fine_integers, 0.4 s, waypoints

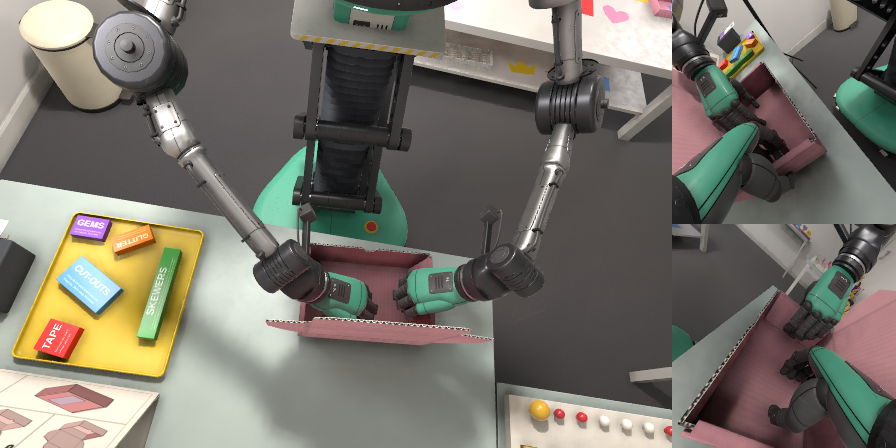R 486 -1 777, 0 0 -100, 8 100 0, 48, tips 15 18 124, 21 81 125, 4 81 125, -12 85 122, -27 87 109. L 461 149 790, 1 16 -99, 0 99 16, 24, tips 15 -31 123, 21 -70 125, 4 -70 125, -12 -68 121, -27 -69 109. Base. Camera 680 -75 1524, -43 7 -90, -6 99 10
48564,-67,77717,-1279,-31378,-37,4832,1508,1758,12400,2050,8055,12524,396,8124,12475,-1220,8487,12194,-2737,8669,10926,46128,14910,79006,21,31240,2503,2369,1538,-3108,12325,2099,-6995,12465,403,-6959,12455,-1238,-6780,12129,-2697,-6871,10920,0,0,0

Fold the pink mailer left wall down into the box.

48376,-300,76700,-1250,-31328,18,5531,1497,1228,12463,2057,8170,12528,395,8381,12474,-1217,8504,12195,-2733,8666,10927,46376,15058,78389,24,31167,3320,839,1538,-3708,12225,2104,-6593,12474,403,-6658,12455,-1238,-6579,12128,-2797,-6771,10920,-1,2,0
